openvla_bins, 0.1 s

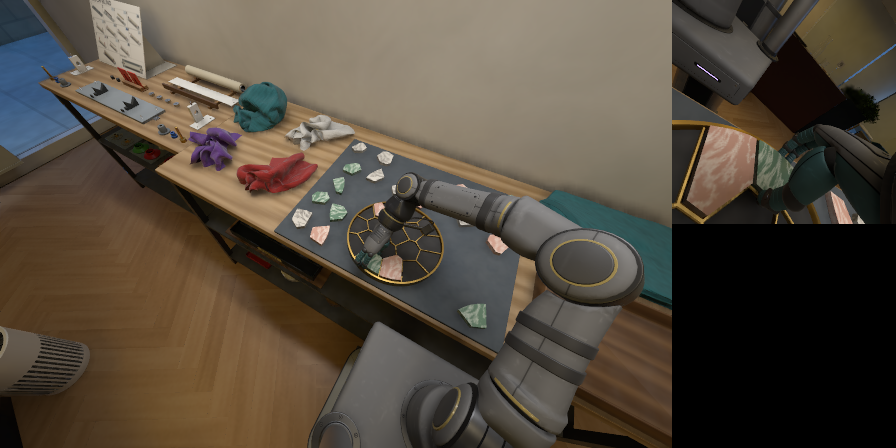R 94 93 658, -4 58 81, -77 50 -40, 46, tips 13 9 105, 18 67 106, 3 68 106. Base. Camera 635, 0 -57 -82

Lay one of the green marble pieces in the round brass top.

128 128 128 128 128 128 147 128 128 128 128 130 128 128 130 128 128 128 128
